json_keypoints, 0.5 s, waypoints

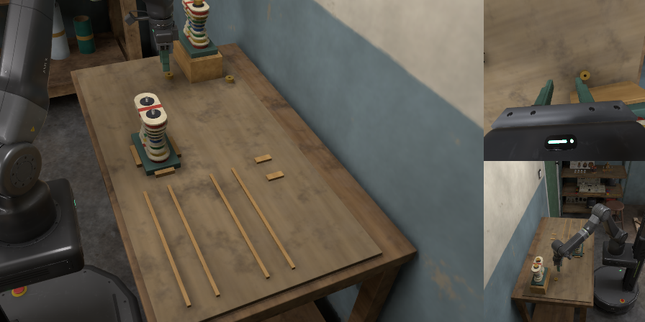R 505 387 104, 0 0 -100, 11 99 0, 44. Camera 250 -843 823, 29 69 -67, 93 -36 4
{"arm": {"points": [504.5, 387.5, 223.9, 501.2, 355.4, 104.0, 507.9, 418.8, 103.8]}}

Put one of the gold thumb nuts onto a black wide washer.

{"arm": {"points": [525.8, 440.6, 195.3, 531.2, 408.8, 75.4, 520.0, 471.5, 75.2]}}
